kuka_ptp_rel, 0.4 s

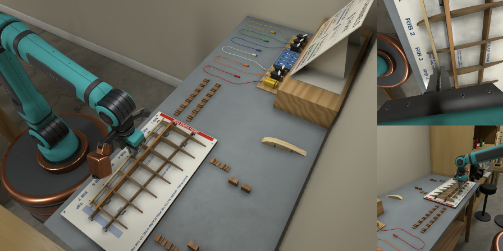R joints 16 -1 111 1 71 91, 606 -154 51, 0 2 -100, 95 -30 0, 5. Camera 953 -602 823, -19 60 -77, 97 26 -4

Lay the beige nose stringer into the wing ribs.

PTP_REL {A1 -0.04, A2 0.10, A3 0.49, A4 0.00, A5 -0.58, A6 0.03}
GRIP(0.0)
